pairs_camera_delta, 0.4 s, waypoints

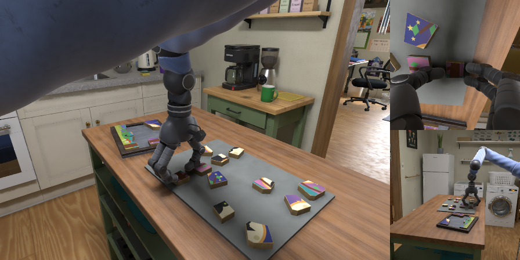R -43 123 661, -2 92 38, -74 24 -63, 40, tips 0 -32 159, 15 31 160, -15 30 160. Base. Camera 403, 0 -92 -39

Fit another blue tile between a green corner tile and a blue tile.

position x=+0 y=+6 z=+3 rotation rx=+0.0 ry=-0.1 rz=-0.2 grip=-1 thumb thumb_x=+0 thumb_y=+0 thumb_z=+0 index index_x=+0 index_y=+0 index_z=+0 middle middle_x=+0 middle_y=+0 middle_z=+0 | base forward=+0 left=+1 turn_left=+0.0
